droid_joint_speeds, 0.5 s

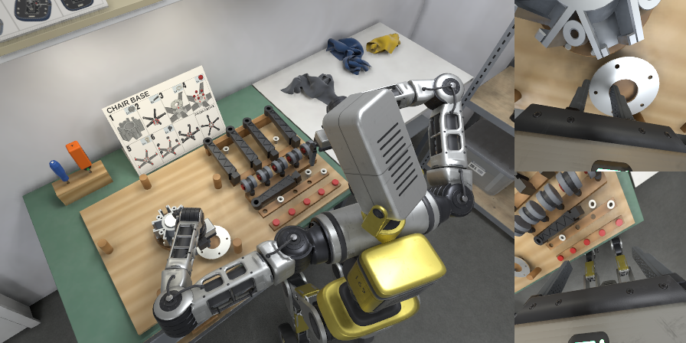R joints 119 21 -97 110 -63 85 -94, 340 -26 257, 0 0 -100, 0 -100 0, 110. L joints 84 104 -104 122 80 -73 37, 261 445 49, 0 1 -100, 30 -95 -1, 38. Torso joints 373. Base. Camera -231 401 1124, 55 -18 -81, -31 -95 -1

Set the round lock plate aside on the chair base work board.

[0.00, 0.00, 0.00, 0.00, 0.00, 0.00, 0.00, 0.00, 0.08, -0.33, 0.24, -0.07, 0.15, -0.28, 0.03, 1.00, 0.000, 0.000, 0.000, 0.000]
